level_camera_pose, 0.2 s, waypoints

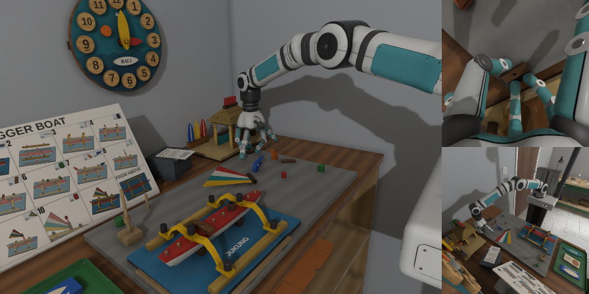R 92 399 1049, 0 100 0, -76 0 65, 28, tips 0 -23 146, 111 -36 131, 13 18 146, -13 18 147, -111 -36 131. Base. Camera 432, -2 35 94, 100 6 0
R523600512500600500424500565028t500500500i500500500m500500500r500500500l500500500 B500500500

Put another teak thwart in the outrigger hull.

R523600512500600500424500565021t500505500i502499498m497496500r503496500l497499497
